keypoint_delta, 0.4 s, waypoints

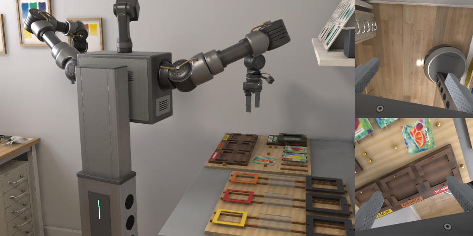R 339 403 1861, -1 100 0, -49 0 -87, 106. L -528 340 2259, 0 100 0, 89 0 -45, 110. Base. Camera 650, 0 23 97, 100 1 0

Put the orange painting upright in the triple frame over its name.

R516535476431498517570500485 L500500500 B500500500
